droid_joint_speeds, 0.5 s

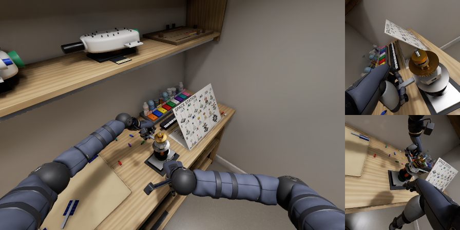R joints 44 26 -82 117 13 -84 71, 421 0 162, 0 0 -100, 97 25 0, 96, tips 15 -12 123, 21 106 124, 4 106 125, -13 107 122, -28 104 102. L joints 54 22 -59 59 66 -48 -13, 674 106 152, -2 -8 -100, -78 62 -3, 2, tips 18 -34 106, 18 -57 108, 6 -45 63, -10 -43 56, -22 -42 51. Torso joints 875. Base. Head -2 41. Camera 135 -3 775, 76 -3 -65, -3 -100 0

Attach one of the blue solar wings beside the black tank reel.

[0.00, 0.00, 0.00, 0.00, 0.00, 0.00, 0.00, 0.00, 0.000, 0.000, 0.000, 0.000, 0.000, 0.000, 0.000, 0.000, 0.000, 0.000, 0.000, 0.000, 0.000, 0.000, 0.000, -0.03, 0.02, -0.02, 0.12, -0.10, 0.02, 0.13, 1.00, 0.000, 0.000, 0.000, 0.000, 0.000, 0.000, 0.000, 0.000, 0.000, 0.000, 0.000, 0.000, 0.000, 0.000, 0.000, 0.000, 0.000, 0.000, 0.000, 0.00, 0.00]
